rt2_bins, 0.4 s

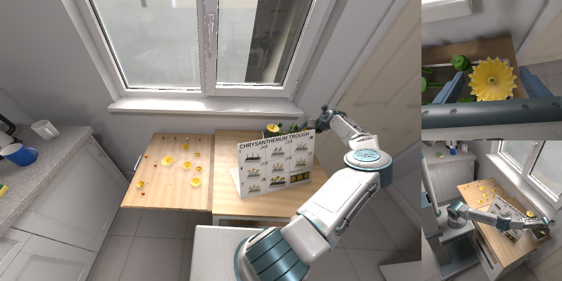R 737 -418 146, 56 -5 -82, -8 -100 0, 90. Base. Head 3 46. Camera 4 154 768, 70 3 -72, 5 -100 0

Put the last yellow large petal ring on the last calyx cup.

0 127 133 173 128 130 130 46 128 128 128 128 128
